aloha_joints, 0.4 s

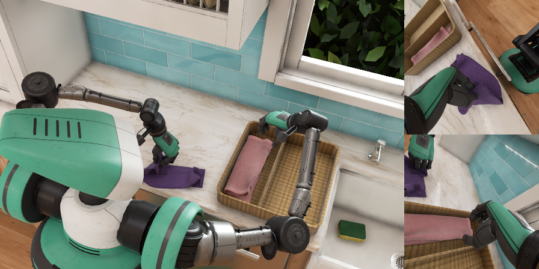R joints 63 53 -27 81 96 -87 -43, 562 -299 1064, 9 14 -99, 48 86 17, 44, tips 15 17 124, 21 77 125, 4 76 126, -12 77 121, -27 78 109. L joints 114 34 -105 112 105 -64 -11, 387 23 970, -4 35 -93, -7 93 36, 3, tips 16 -34 125, 22 -53 126, 4 -51 126, -13 -48 122, -28 -49 109. Torso joints 253. Base. Camera -384 -431 2030, 65 25 -72, 39 -92 2
[1.989, 0.585, -1.836, 1.952, 1.840, -1.119, -0.199, 0.03, 0.016, -0.034, 0.125, 0.022, -0.053, 0.126, 0.004, -0.051, 0.126, -0.013, -0.048, 0.122, -0.028, -0.049, 0.109, 1.104, 0.917, -0.463, 1.406, 1.671, -1.511, -0.754, 0.46, 0.015, 0.017, 0.124, 0.021, 0.077, 0.125, 0.004, 0.076, 0.126, -0.012, 0.077, 0.121, -0.027, 0.078, 0.109, 0.253, 0.000, 0.000, 0.000]

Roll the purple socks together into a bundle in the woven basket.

[1.992, 0.408, -1.880, 1.846, 1.807, -1.190, -0.040, 0.16, 0.015, -0.026, 0.124, 0.021, -0.069, 0.126, 0.003, -0.067, 0.125, -0.014, -0.073, 0.123, -0.030, -0.073, 0.110, 1.104, 0.917, -0.462, 1.408, 1.672, -1.510, -0.752, 0.46, 0.015, 0.017, 0.124, 0.021, 0.077, 0.125, 0.004, 0.077, 0.125, -0.012, 0.077, 0.121, -0.027, 0.079, 0.109, 0.253, 0.000, 0.000, 0.000]
